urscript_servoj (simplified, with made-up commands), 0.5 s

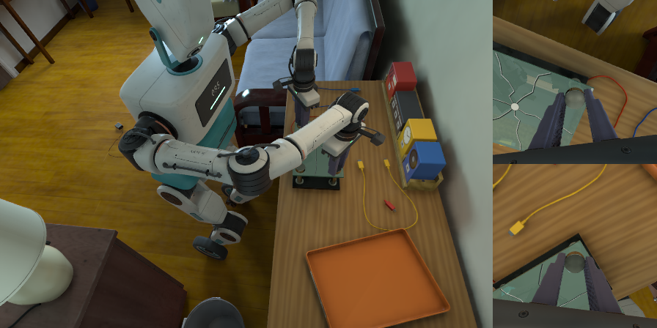R joints 98 5 -98 67 -79 86 86, 519 7 107, 0 0 -100, -42 -91 0, 31. L joints 114 44 -111 124 -78 78 -60, 362 164 108, 0 0 -100, -70 72 0, 31. Torso joints 296. Base. Camera 524 -527 861, -31 50 -81, 92 37 -12
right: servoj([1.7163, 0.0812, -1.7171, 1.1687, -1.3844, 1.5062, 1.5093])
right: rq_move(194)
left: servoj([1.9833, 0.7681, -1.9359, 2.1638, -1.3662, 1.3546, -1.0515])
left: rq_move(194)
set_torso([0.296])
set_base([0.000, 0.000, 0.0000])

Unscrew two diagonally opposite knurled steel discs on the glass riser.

right: servoj([1.6888, 0.0841, -1.6682, 1.1683, -1.4292, 1.5374, 0.4297])
right: rq_move(253)
left: servoj([2.0386, 0.7489, -1.9992, 2.1597, -1.3370, 1.3122, 0.0074])
left: rq_move(254)
set_base([0.000, 0.000, -0.0001])
